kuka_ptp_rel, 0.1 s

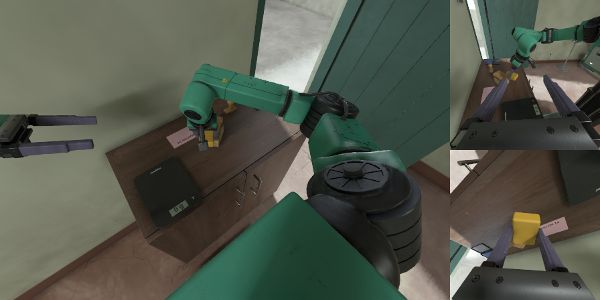R joints 52 57 -53 103 -130 92 -106, 480 -245 927, 29 -22 -93, 60 80 0, 49. L joints 57 30 -30 82 121 -93 134, 484 27 1130, -27 -91 -30, -96 22 20, 80. Torso joints 793. Camera 112 -44 1415, 47 -36 -81, -61 -80 0

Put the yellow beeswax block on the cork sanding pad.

R: PTP_REL {A1 1.06, A2 -1.29, A3 0.13, A4 -4.08, A5 -1.00, A6 0.07, A7 0.11}
R: GRIP(39.5)
L: PTP_REL {A1 -0.06, A2 0.08, A3 0.04, A4 0.13, A5 0.04, A6 0.02, A7 0.03}
